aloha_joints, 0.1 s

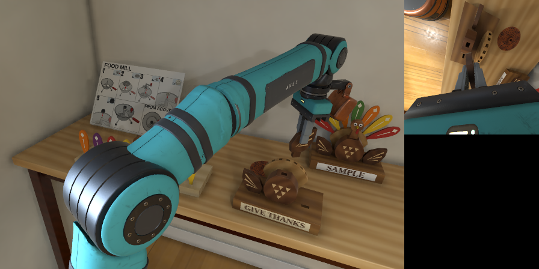R joints 18 10 73 1 97 34, 714 -207 250, 1 1 -100, 79 62 1, 13. Camera -8 -260 606, 79 39 -48, 46 -89 4
[0.311, 0.167, 1.269, 0.011, 1.700, 0.595, 0.12]

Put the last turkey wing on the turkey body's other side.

[0.390, 0.177, 1.351, 0.010, 1.606, 0.855, 0.00]
